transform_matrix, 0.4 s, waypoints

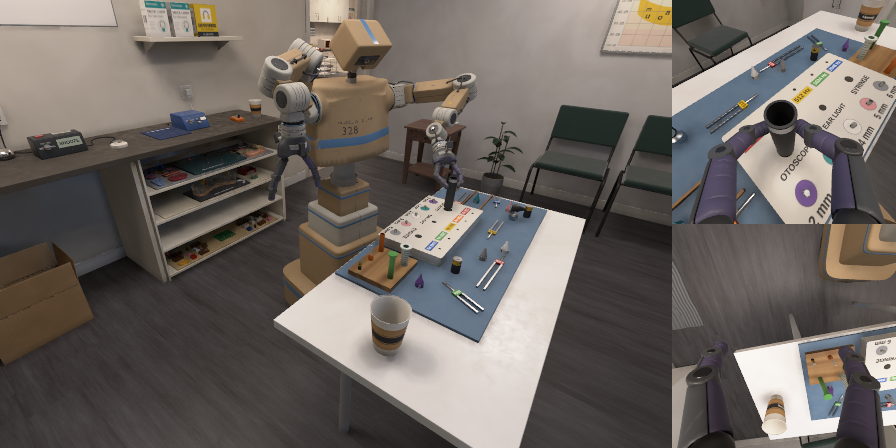R 417 -528 251, 0 0 -100, 0 100 0, 126, tips 0 -74 146, 0 74 147. L 513 77 142, 70 -41 -58, -52 -86 -1, 24, tips 0 19 145, 0 -22 146. Base. Camera 1163 -999 634, -67 56 -49, 63 78 2
right matrix: -1.000 0.001 -0.002 0.417 0.001 1.000 0.002 -0.528 0.002 0.002 -1.000 0.251; gripper: 0.126; thumb: 0.000 -0.074 0.146; index: 0.000 0.074 0.147
left matrix: 0.492 -0.518 0.700 0.513 -0.311 -0.855 -0.414 0.077 0.813 -0.013 -0.582 0.142; gripper: 0.024; thumb: 0.000 0.019 0.145; index: 0.000 -0.022 0.146
base: 0.000 0.000 0.000

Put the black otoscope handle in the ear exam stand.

right matrix: -1.000 0.001 -0.001 0.417 0.001 1.000 0.002 -0.527 0.001 0.002 -1.000 0.252
left matrix: 0.493 -0.519 0.698 0.514 -0.312 -0.855 -0.415 0.077 0.812 -0.013 -0.584 0.138; gripper: 0.010; thumb: 0.000 -0.008 0.131; index: 0.000 0.018 0.124
